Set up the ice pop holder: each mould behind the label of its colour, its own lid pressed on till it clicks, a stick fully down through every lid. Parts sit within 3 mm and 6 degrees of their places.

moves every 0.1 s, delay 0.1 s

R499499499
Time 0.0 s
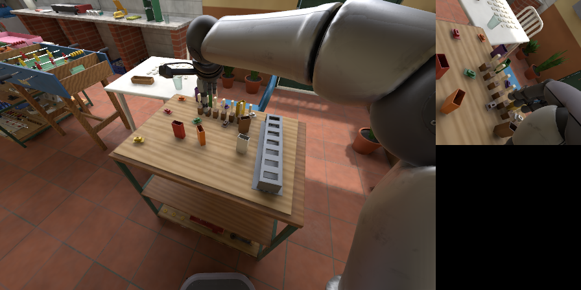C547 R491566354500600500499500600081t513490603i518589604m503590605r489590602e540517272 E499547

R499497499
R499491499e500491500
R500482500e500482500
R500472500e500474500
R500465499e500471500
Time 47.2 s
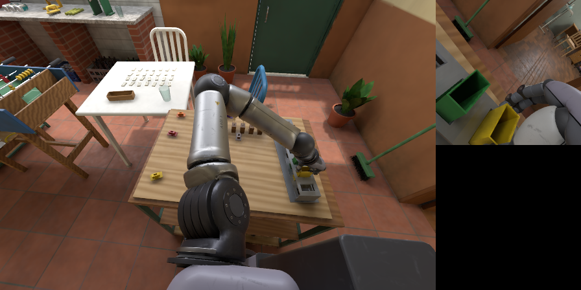C552 R583638325499600501600501497043t512509605i520565605m505565605r492536546e495562339 E415552

R498486500t500497500i500504500m500504500
R496474502t500494500i500507500m500507500r500499502
R485467514500501500500t501496500r500499504
R471466526t501498500r500499504
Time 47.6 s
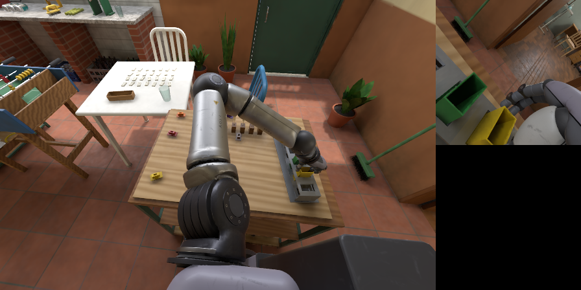C552 R583633325499600501600501497054t512505605i520571606m505571605r492535547e492560338 E415552

R458472537500502500500r500499505
R448479542m500501500r500499505
R442486542500502500500
R438489540500502499500r500500502
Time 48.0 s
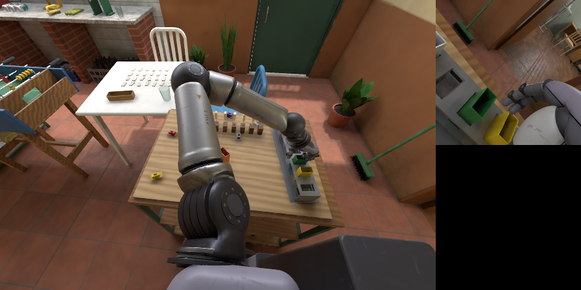C552 R571625337499600502600502495057t513504605i520573605m505574605r492534554e477551333 E415552

R435492536500503499500r500500501
R432494531
R429496525499503500500
R428497520499503500500
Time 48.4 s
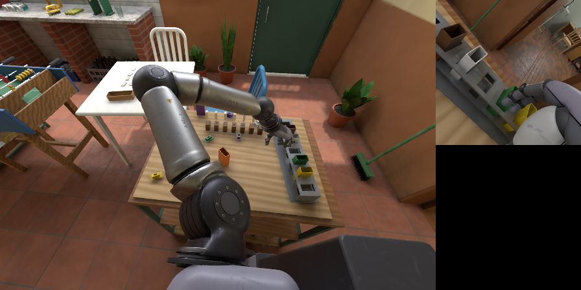C552 R551623348499600502600501493057t513504605i520573605m505574605r492534555e458553324 E415552

R427498515499503500500
R426498511499503500500e453522457
R426498506500503500500e457522454
R425498502500503500500
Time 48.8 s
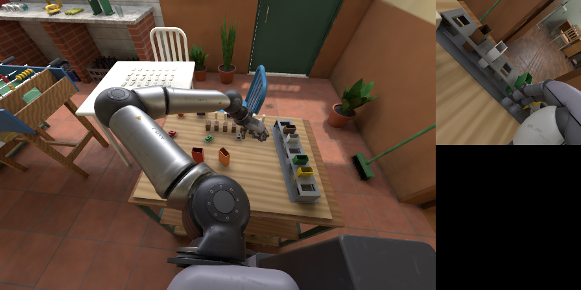C552 R528622354500600501600500490057t513504605i520574605m505574605r492534555e443560311 E415552

R425499498500503500500
R426501495
R426503491499503500500
R427505489e482512454
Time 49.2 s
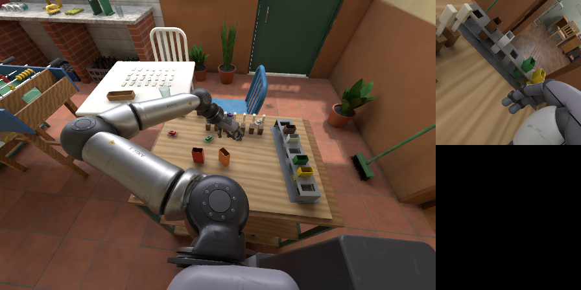C552 R505622354500600501599500487057t513504605i520574605m505574605r492534555e433565295 E415552

R432509487e486515459
R439513486
R455518488500501501500
R470521491
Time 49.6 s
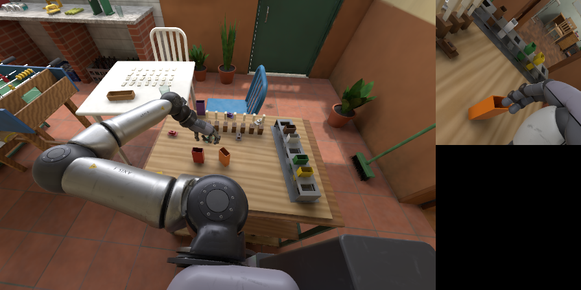C552 R484625350501600501599499486057t513504605i520574605m505574605r492534555e429569283 E415552

R484516495
hold
hold
R500501499
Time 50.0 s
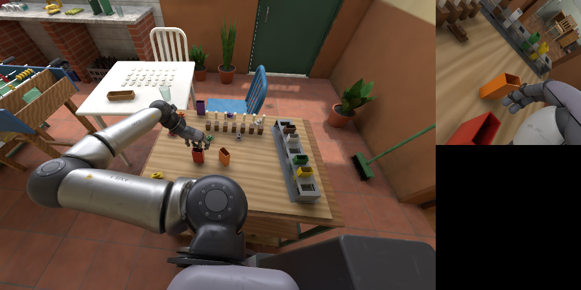C552 R478630349500600501599500485057t513504605i520574605m505574605r492534555e429571281 E415552

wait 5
R501499499
hold
hold
R501499499e500509501
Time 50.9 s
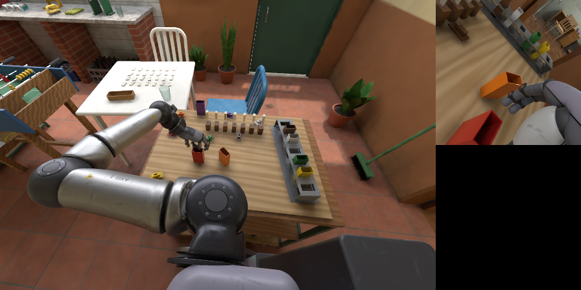C552 R479630349500600500599500485057t513504605i520574605m505574605r492534555e429571281 E415552

hold
hold
R500499499500500500500e501542495
Re503554494
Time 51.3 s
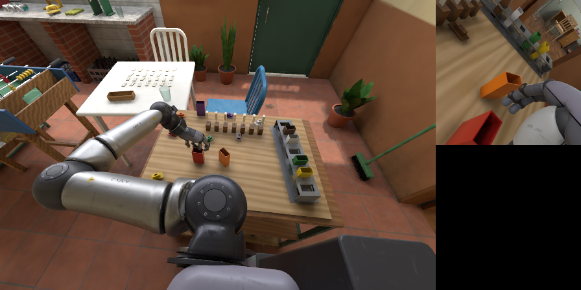C552 R479631349500600500599500485057t513504605i520574605m505574605r492534555e429575281 E415552

Re504552494
hold
hold
hold
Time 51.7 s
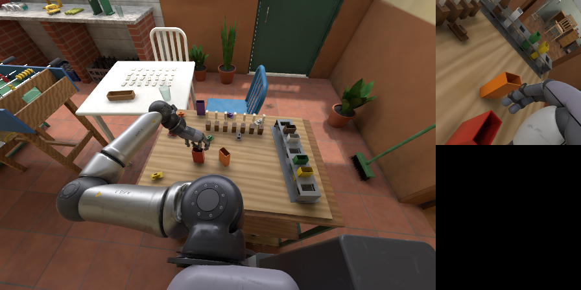C552 R479630349500600500599500485057t513504605i520574605m505574605r492534555e430587279 E415552

hold
hold
R501509499
R501518499
R501523499
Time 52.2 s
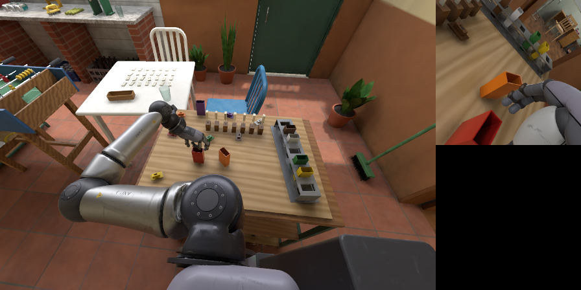C552 R479631349500600500599500485057t513504605i520574605m505574605r492534555e430588280 E415552

R500521499t500504500i500496500m500496500
R500515499500500500500t500512500i500488500m500488500
R500509499i500488500m500488500
Rt500510500i500495500m500495500
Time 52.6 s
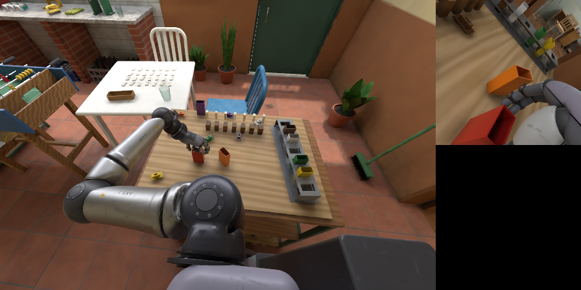C552 R479638349500600500599500485043t513510605i520566606m505567605r492534555e430590279 E415552

R500503499t500502500i499499500m500500499
Rt501508499i499497499m500497499r500500499
Rt501514498i499493499m500494498r500500497
Rm500493499
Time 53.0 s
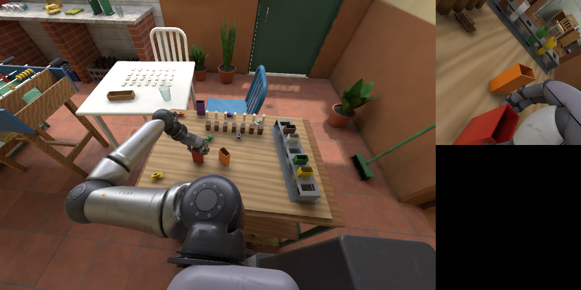C552 R479639349500600500599500485042t513511605i520566605m505566605r492534555e430591279 E415552

R501497499t501515498i499491499m500492499r500500498
R501487499r500500498e500499501
R502474499r500500498
R508457500500499500500r500500498
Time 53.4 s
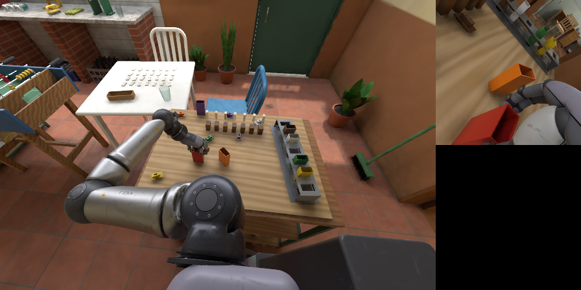C552 R479637349500600500599500485041t513511605i520565605m506565605r492534551e430590279 E415552

R516446502
R529442505500499500500i500492499m499493498r500501498e499475519
R541445506500498500500e502477526
R552453506e505479532
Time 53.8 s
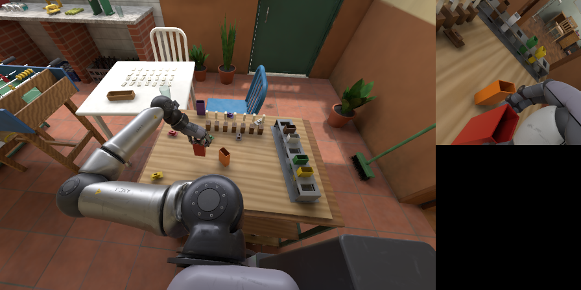C552 R484621350500600500599500486041t513511605i520565605m505565605r492534549e430583284 E415552

R560462505500498500500r500501498e509480538
R566471503500498499500e513481542
R570478502500498499500e515482544
R572485498500498499500e520482545
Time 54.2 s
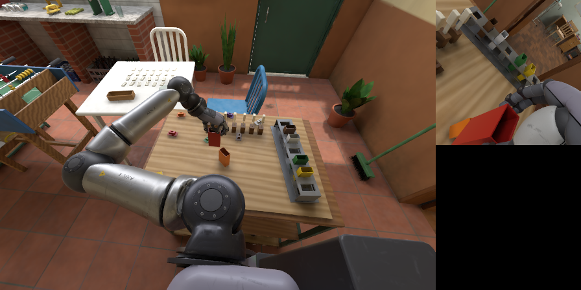C552 R502610352500600500599500488041t513511605i520565605m505565605r492535547e433576296 E415552

R572490495500498500500e524482546
R572494490500498500500e527484545
R572497487500497499500e531483544
R571498482e534482542
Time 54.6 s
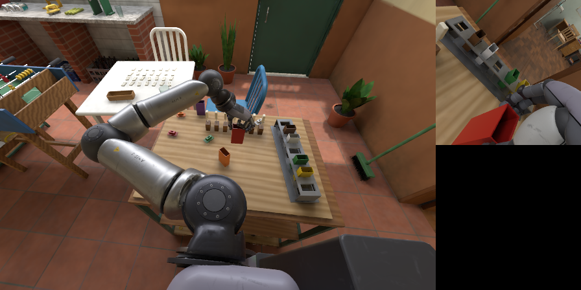C552 R527607350499600499600501491041t513511605i520565605m505565605r492536547e441570311 E415552

R570499477501497499500e539482541
R568499472
R567499467501498499500
R564500463500498499500
